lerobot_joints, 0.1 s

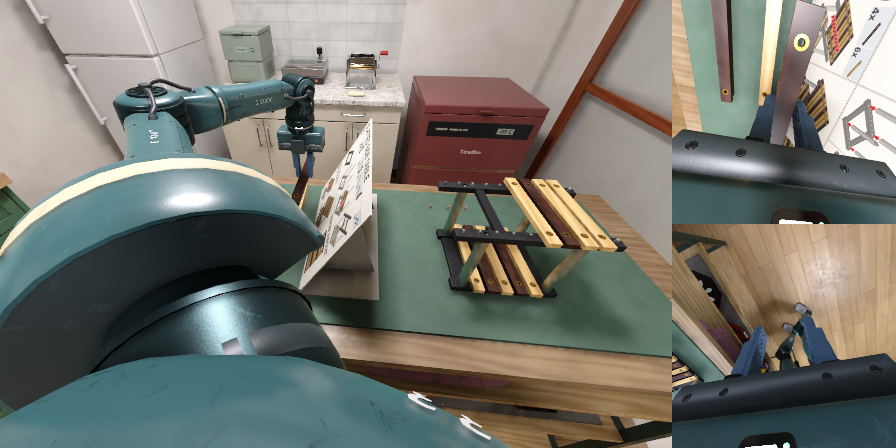R joints 140 74 -125 107 -74 99 -103, 388 -391 322, 0 1 -100, -73 -68 0, 46. L joints 74 91 -79 74 -88 85 33, 343 646 176, 0 0 -100, 77 -64 0, 23. Torso joints 474. Base. Head 57 43. Camera 74 70 568, 40 62 -68, 84 -54 0
{"right_j1.pos": 139.7, "right_j2.pos": 74.4, "right_j3.pos": -125.3, "right_j4.pos": 107.0, "right_j5.pos": -74.1, "right_j6.pos": 99.0, "right_j7.pos": -103.2, "right_grip.pos": 41, "left_j1.pos": 74.0, "left_j2.pos": 91.2, "left_j3.pos": -79.3, "left_j4.pos": 74.3, "left_j5.pos": -88.4, "left_j6.pos": 85.1, "left_j7.pos": 33.4, "left_grip.pos": 21, "t1.pos": 474.4, "forward.pos": 0.0, "left.pos": 0.0, "turn_left.pos": 0.0, "pan.pos": 57.2, "tilt.pos": 42.9}

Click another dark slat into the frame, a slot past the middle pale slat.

{"right_j1.pos": 139.7, "right_j2.pos": 74.4, "right_j3.pos": -125.3, "right_j4.pos": 107.0, "right_j5.pos": -74.1, "right_j6.pos": 99.0, "right_j7.pos": -103.3, "right_grip.pos": 41, "left_j1.pos": 78.0, "left_j2.pos": 88.1, "left_j3.pos": -73.9, "left_j4.pos": 77.8, "left_j5.pos": -91.2, "left_j6.pos": 94.2, "left_j7.pos": 40.0, "left_grip.pos": 0, "t1.pos": 474.5, "forward.pos": 0.0, "left.pos": 0.0, "turn_left.pos": 0.0, "pan.pos": 57.1, "tilt.pos": 42.9}
